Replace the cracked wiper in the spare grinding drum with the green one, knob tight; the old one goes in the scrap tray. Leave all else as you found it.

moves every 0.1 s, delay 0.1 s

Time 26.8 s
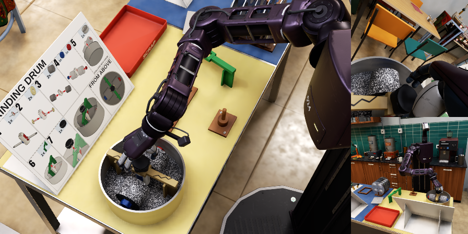C557 R475766386500600500413500451060t512503604i520576605m505576605r492534555l482532550e519723461

R500501499t500513500i500488500m500488500
hold
R501501499t500506500i500493500m500493500
Rt501509499m500499499r500500499
Rt502524495i499492499m500492497r500500498l500501498
R501500499500498500500t504538488i498484497m500484495r500500497l500500498
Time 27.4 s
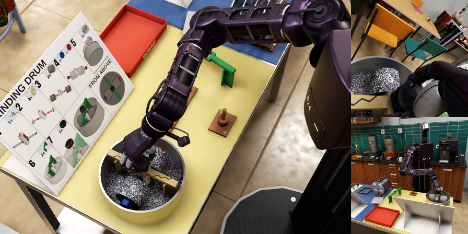C557 R475766386500600500413500451043t512511604i520567606m505567605r492534555l482532550e520723461

R500499499500487500500t504538487i498482496m500483495l501500498e498491506
R500499498500476500500t504540485i498478495m500479494r500500498l501500498
R500498498500469500500t503539486i498479495m500480494r500500498
R500498499500468500500t502535488i498482496m500482495r500500498l500500498
R500498499500469501500t502529491i499486497m500486496r500500498l500500498
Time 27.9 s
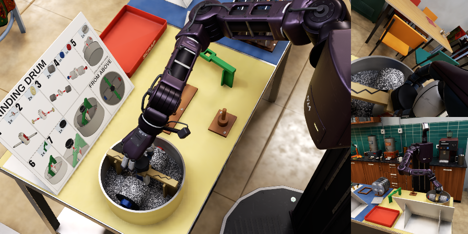C557 R475766386501600500428501430039t513513604i520565605m505565605r492534551l483533547e519719464

R500497499500470501500t501523495i499490498m500490498r500500498
R500497499500469500500t500518497i499492499m500492499r500501498l500501498
R500498499500468500500t499515498i499494499m500494499r500501498
R501499499500469500500t499513498i499495499
R501499499499468500500t500514498i499493499m500493498r500501499l500501499
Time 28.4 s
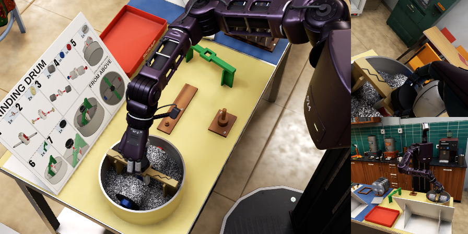C557 R474765386500600501473501404041t513512605i520566605m505566606r492534548l482534544e516714463

R501499499500468500500t501521496i499490499m500490497
R501498498500467500500t502530492i498485498m500485496
R501498498500466500500t503533490i498484497m500484495r499501499e489496476
R501498499500467500500e488490476
R501498499500478501500t502531491
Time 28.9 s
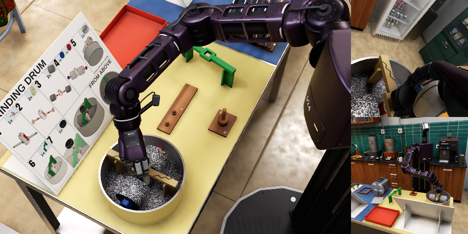C557 R475765386501600500527500404040t512513605i520565605m505566605r492536547l482535543e512714454

Rt502529492i498485497m499485496
Rt502526494i499487498m499487497
R501499499t501523495i499489498m500489497
Rt501520496i499491499m500490498
R501494499t501518497i499492499m500491498e498493502
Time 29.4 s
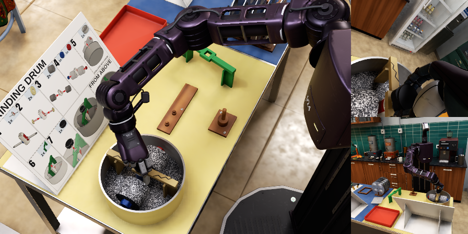C557 R475765386500600500545500411040t512513605i521565605m505566605r491536547l482535543e510712450

R501484499t501517497e496484504
R506479504500503500500t501518497e500480516
R517481512500509500500t501522495i498490498m500489497e508485532
R527487519500515500500t502525494i498488498m500487497e518495544
R532493523500518500500t502527493i498487497m500486496e525500548
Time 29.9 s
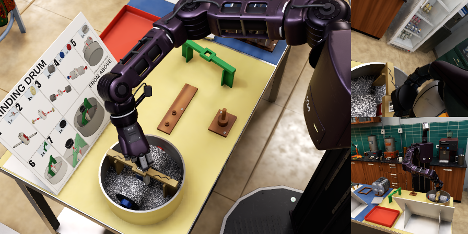C557 R477758388500600500541500409040t512513605i520566606m505566605r491536547l482535543e510706456

R534498524500520499500t502528492i499486497
R534500524500520499500t502528493
R534500524500520499500
R534499524500519500500t502527493i498487498
R534500524500519500500t502525494i498488498m500487497
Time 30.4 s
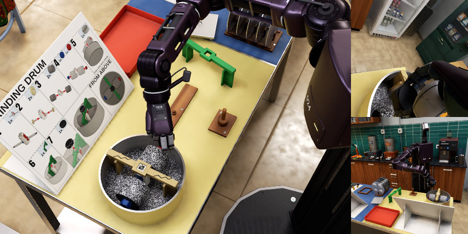C557 R492757400500600500509500400040t512513605i521565605m505566605r491536547l482535543e523704478

R534500524500520500500t501523495i498489498m500488497
R532507522500519499500t501522495i499490498m500489497
R530519520500518499500t501521495
R523533515500513499500t501521496
R514543509500507499500t501522495
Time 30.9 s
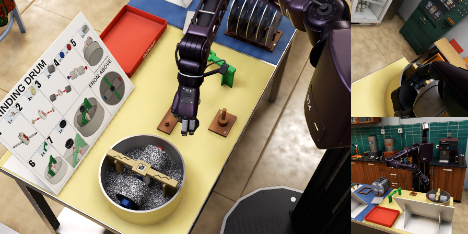C557 R508760412500600500477500403040t512513605i520566605m505566605r491536547l482535543e540702493

R505549503t502525494i498489498m500488497
R501551500500501500500i498488498e496519492
R500550499t502526494m500487497
R501548499
R501542499
